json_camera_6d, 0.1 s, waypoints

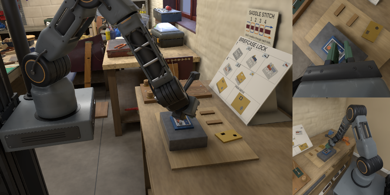R 148 48 812, 43 34 83, 83 19 -51, 19. Base. Camera 507, -5 -91 -42
{"arm": {"position": [0.148, 0.048, 0.812], "rotation": [0.338, -0.919, 0.201, 0.835, 0.195, -0.515], "gripper": 0.019}, "base": [0.000, 0.000, 0.000]}

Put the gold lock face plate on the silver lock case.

{"arm": {"position": [0.215, 0.050, 0.804], "rotation": [0.490, -0.869, 0.074, 0.638, 0.300, -0.709], "gripper": 0.073}, "base": [0.000, 0.000, 0.000]}
